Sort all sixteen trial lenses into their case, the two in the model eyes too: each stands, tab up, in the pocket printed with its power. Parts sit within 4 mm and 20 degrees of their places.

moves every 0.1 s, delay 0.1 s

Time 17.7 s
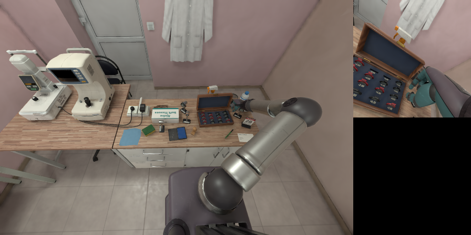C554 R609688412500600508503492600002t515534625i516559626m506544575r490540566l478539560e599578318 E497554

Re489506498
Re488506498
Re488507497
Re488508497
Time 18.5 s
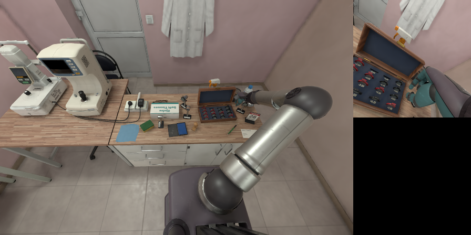C554 R611676410500600508503492600002t515534625i516559626m506544575r490540566l478539560e594569314 E497554

Re488510496
Re487511496
Re487512496
Re487512496
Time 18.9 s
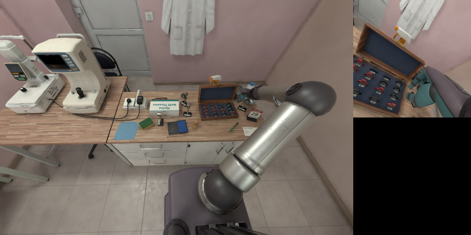C555 R616673404500600508504492600002t515534625i516559626m506544575r490540566l478539560e594569306 E497554

Re488513496
Re488513496
Re488514496
Re488514496
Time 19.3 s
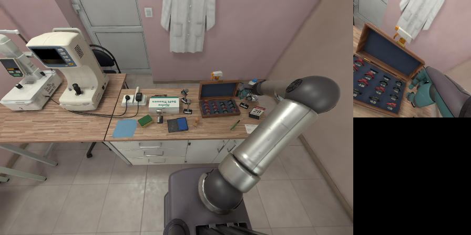C555 R613660407500600508502492600002t515534625i516559626m506544575r490540566l478539560e589560308 E497554

Re488515495
Re488516495
Re488517495
Re489518495
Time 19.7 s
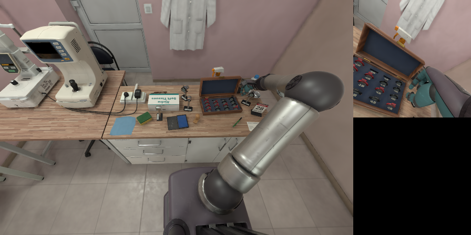C555 R608654406500600508503492600002t515534625i516559626m506544575r490540566l478539560e580559305 E497554

Re489518495
Re490518495
Re490518496
Re491519496
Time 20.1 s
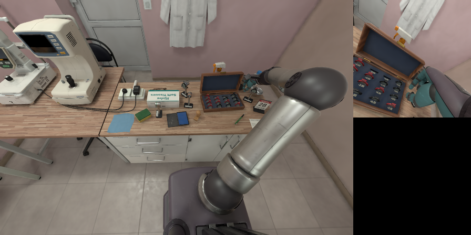C554 R608640406500600508505492600002t515534625i516559626m506544575r490540566l478539560e574550304 E497554

Re491519496
Re491520496
Re491520496
Re492521496
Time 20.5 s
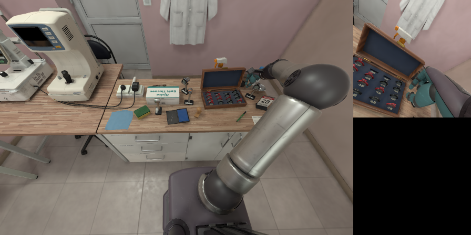C554 R610632407500600508503492600002t515534625i516559626m506544575r490540566l478539560e575548303 E497554

Re492521496
Re493521496
Re494519497
R499500499e495517498
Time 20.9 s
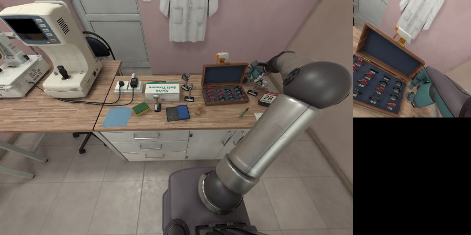C554 R611622410500600508504492600002t515534625i516559626m506544575r490540566l478539560e572546304 E497554

Re496515498
Re496514498
Re497513499
Re497512499
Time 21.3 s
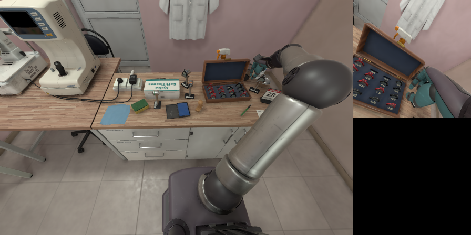C554 R609616409500600508503492600002t515534625i516559626m506544575r490540566l478539560e570544302 E497554

Re498511499
hold
Re499508499
R499500499
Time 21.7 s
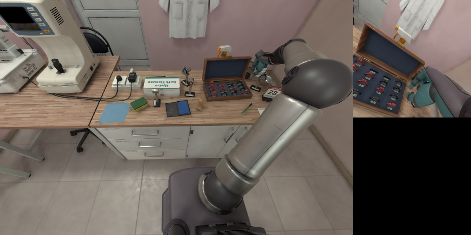C554 R610611409500600508504492600002t515534625i516559626m506544575r490540566l478539560e569543303 E497554

Re499507500
R500500499
hold
hold
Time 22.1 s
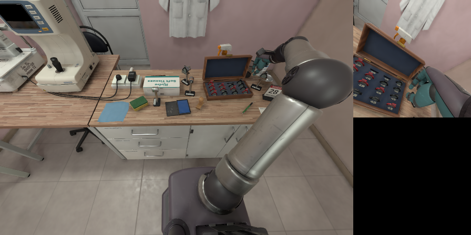C555 R611608407500600508503492600002t515534625i516559626m506544575r490540566l478539560e570542300 E497554

hold
R500503502
R500508505
R500521508
R501534509
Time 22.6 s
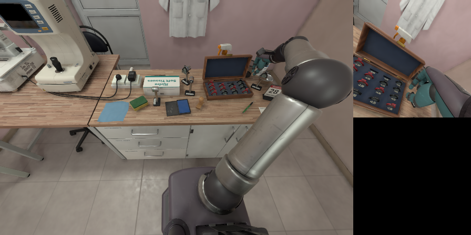C555 R611609408500600508503492600002t515534625i516559626m506544575r490540566l478539560e570542301 E497554

R501544508
R500546506
R500541503
R500534501
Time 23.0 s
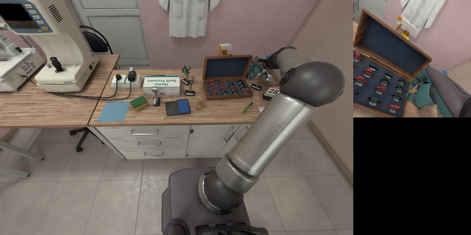C555 R611621411500600508503492600002t515534625i516559626m506544575r490540566l478539560e574546304 E497554

R500524500
R499516499
R499508499
R499504499
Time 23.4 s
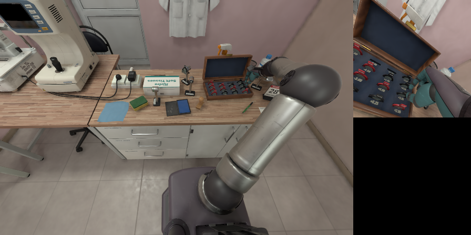C555 R611630411500600508503492600002t515534625i516559626m506544575r490540566l478539560e576549306 E497554

hold
hold
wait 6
R499505499t500506500i500495500
R499511499
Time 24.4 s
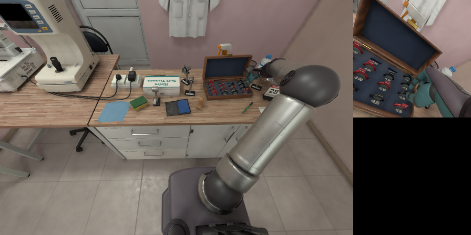C555 R611632411500600508503492600002t515534625i516559626m506544575r490540566l478539560e576549306 E497554

R499512499t500506500i500494500
R500508499t500502499
Rt501506498i501493498m500500498r500500498l501500498
Ri501493497m500500497r500500497l501500497
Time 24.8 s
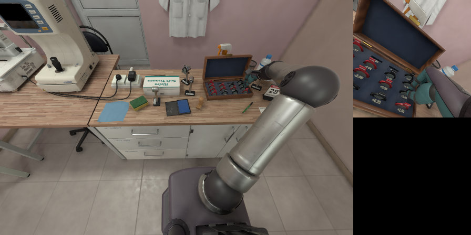C555 R611635411500600508503492600000t515540625i516555626m506544574r490540566l478539560e577550307 E497554

R499495499t501507498i501492497m500500497
R499489499t501508498i501493498m500500497r500500497l500500497
R498478500t501507498i501494498m500500497r500500497
R496469502i501493498m500500497l500501498
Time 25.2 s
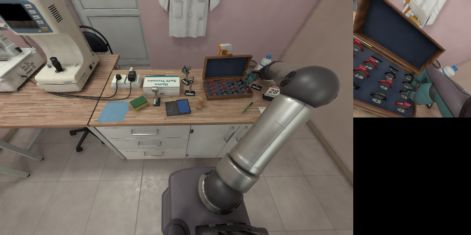C555 R611634411500600508503492600000t515540624i516553626m506544571r490540563l479539557e577550307 E497554

R486465510
R475466519m500500497r500501498l500501498
R465476526500500501500
R462488529
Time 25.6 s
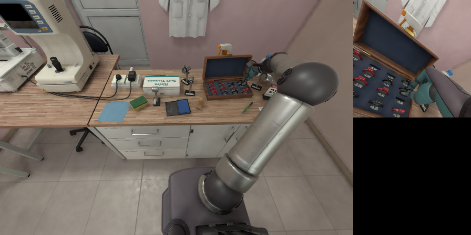C555 R608624414500600508503492600000t515541624i516553626m506544568r490540560l479540554e573547307 E497554

R464500527
R469509523
R478514516
R487517510
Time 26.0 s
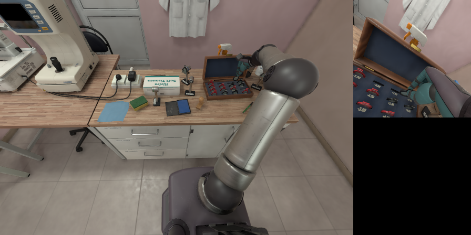C555 R596623423499600508503492600000t515541624i516553626m506544566r490541559l478540553e567548312 E497554

R494515504
R497511501
R499505500
R500502499
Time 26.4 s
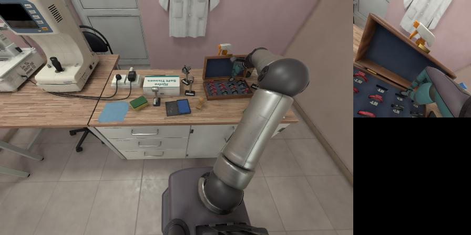C555 R593628425499600508503492600000t515541624i516553626m506544566r490541559l478540553e567550315 E497554

hold
hold
hold
R499500498502500500500
R499500497504500500500
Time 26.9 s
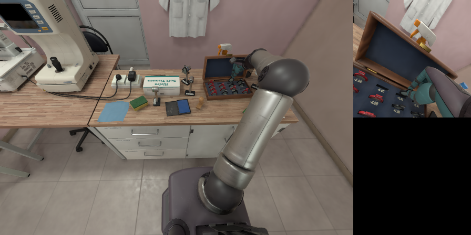C555 R593628426499600508503492600000t515541624i516553626m506544566r490541559l478540553e567550315 E497554

R500501497
R500502497
R501504499
R499506499
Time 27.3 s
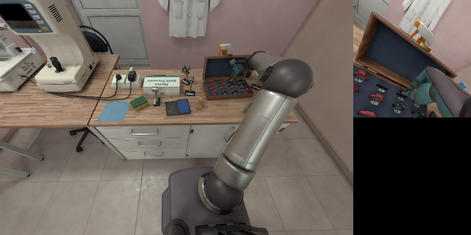C555 R593629425499599512503488599000t515541624i516553626m506544566r490541559l478540553e568550314 E497554

R499510499
R499512499
R500513499
R500511499
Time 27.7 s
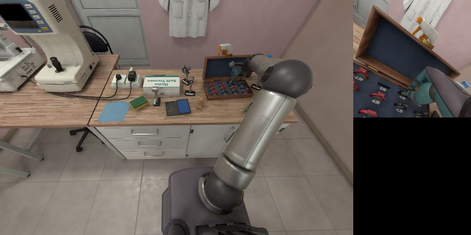C555 R593632425499599512503488599000t515541624i516553626m506544566r490541559l478540553e569550314 E497554

R500507499
hold
hold
hold
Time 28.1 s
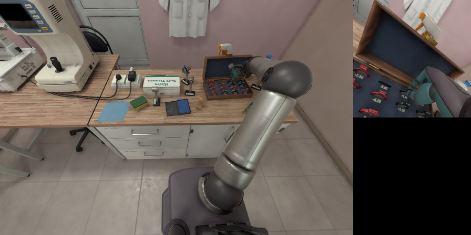C555 R593635425499599512503488599000t515541624i516553626m506544566r490541559l478540553e570551315 E497554

hold
hold
R500500499
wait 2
Rt501503499i501496499
R500499500t500501500i500499500
Rt500498500i500502500
Rt500496500i499504500
R500499499t500494499i499507499m500500502r500500502l500500502
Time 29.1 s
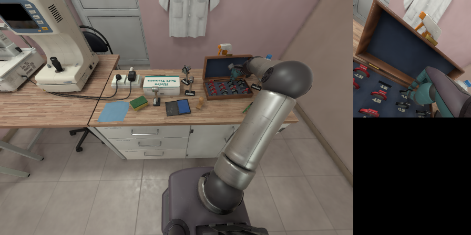C555 R593635425499599512503488599000t515539625i516554626m506544566r490541559l478540553e570552315 E497554

Rt501494500i499509499m500500505r500500503l500500503
Rt500498500i499505499m500500506r500500504l500500503
Ri500502500m500500502r500501503
R500497499i500499500m500500502r500500502l500500502
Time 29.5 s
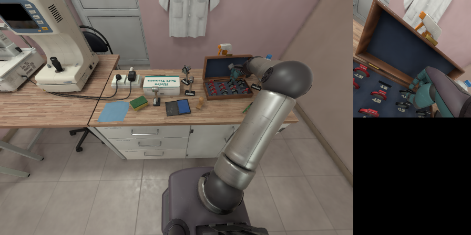C555 R593635425499599512503488599004t515533624i516560625m506544571r490541562l478540556e570552315 E497554

R500492499t500501500m500500502r500500502
R497486496
R491480489m500500502r500500502l500500501
R482480480499500500500r500499501
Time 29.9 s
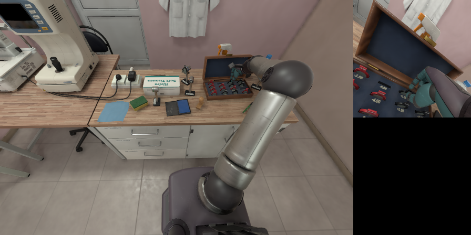C555 R593633425499599512503488599002t515535624i516559625m506543573r490541565l478540558e569551314 E497554

R473484470l501499502
R468491466498500500500l501499501
R468497466
R473502471498500500500
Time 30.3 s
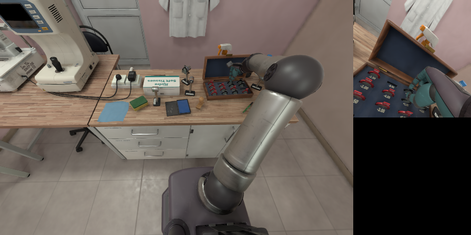C555 R586628417499599511503489599002t515535624i516559625m506543574r490540566l479539560e564544307 E497554

R479506476
R486509483
R492509490
R497507496
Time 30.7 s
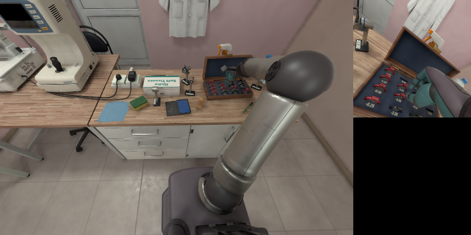C555 R577632411499600509502491600002t515535624i516559625m506543574r490540566l479539559e560541303 E497554

hold
hold
hold
hold
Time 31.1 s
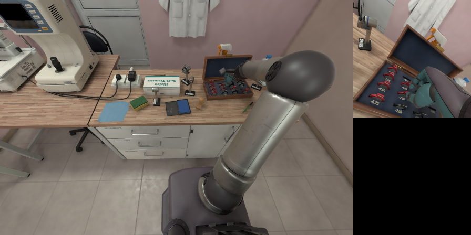C555 R576634410499600509502491600002t515535624i516559625m506543574r490540566l479539559e560541303 E497554

R499506499t500505500i500496500
R499512499500499499500
R499513498t500505500i500495500
R500508499t500505500i500495500
R500503499500500500500i501495500
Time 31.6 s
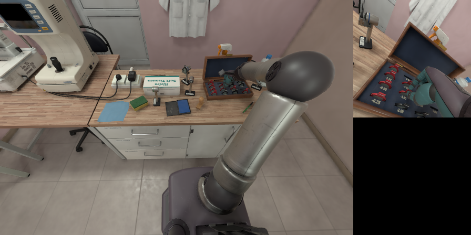C555 R576637410499600509501491600000t515539625i516556626m506543574r490540566l479539559e561542304 E497554

R500500499t501504499i501497499
R500495499t501506497i501494497m500500497r500500498l500500498
R500487499i501495497r500500497
R500474500t501510498i501494498m500500497l500500497
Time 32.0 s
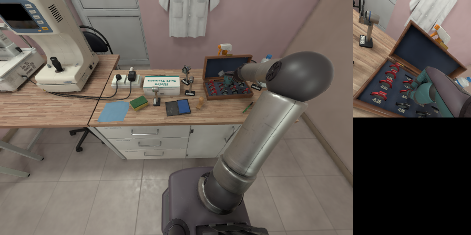C555 R576637410499600509501491600000t515540625i517553626m506543574r490540565l479539559e562542304 E497554

R499463504t501510498m500500497r500500497
R499460517m500500497r500500497l501500498
R498464530i501491497m500500497l500501498
R497482538
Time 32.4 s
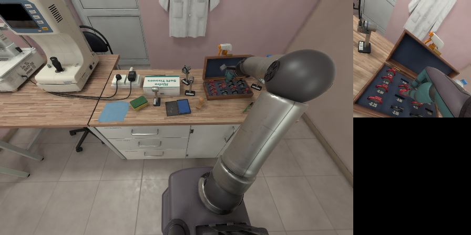C555 R576629410499600509501491600000t515542625i517555626m506544570r491540562l479539556e558540302 E497554

R497500538t501507498m500501498r499501499l500501498
R497515529
R498521519500500501500
R499519509r500501499
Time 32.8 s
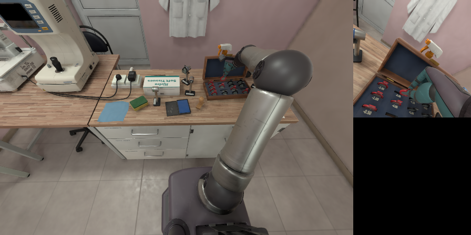C555 R575625423499600508501492600000t514541625i516554626m506544567r490540560l479541554e557545311 E497554

R500514503
hold
hold
hold
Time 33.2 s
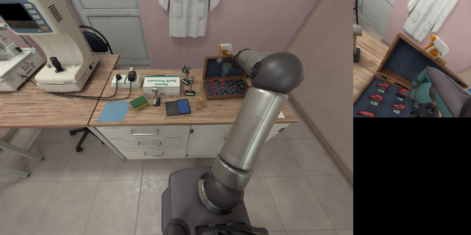C555 R574630426498600508501492600000t514541625i516554626m506545567r490541559l478541553e559548314 E497554

R500500499
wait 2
R500500498501501499500
R499502496502502499500
R499504496
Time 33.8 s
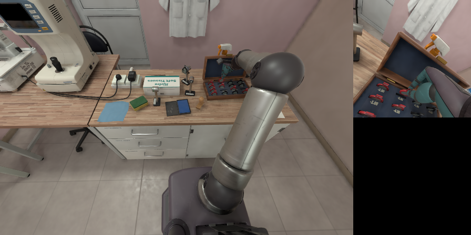C555 R575631426498600508501492600000t514541625i516554626m506545567r490541559l478541553e559548314 E497554

R499506497501502500500
R500510499
R500513499
R500513499
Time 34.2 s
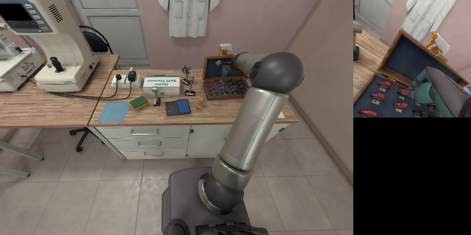C555 R574633425499599510504490599000t514541625i516554626m506545567r490541559l478541553e558547314 E497554

R500511499t502508497
R500507499
R500504499
hold
